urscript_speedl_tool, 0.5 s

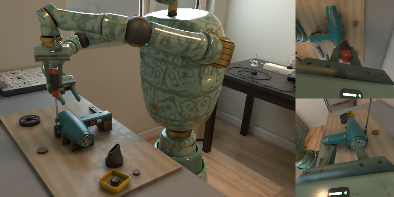R -295 467 1116, 56 42 -71, -78 -1 -62, 56. L -309 338 977, 0 100 -1, -97 -1 -26, 29. Base. Camera 586, 1 37 93, 100 -4 0

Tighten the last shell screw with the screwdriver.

speedl(in_tool([0.000, 0.000, 0.000, 0.00, 0.00, 0.00]), a=5) # right
rq_move(125) # right
speedl(in_tool([0.001, 0.000, 0.011, 0.00, 0.00, -0.16]), a=5) # left
rq_move(252) # left
set_base([0.000, 0.000, 0.000])
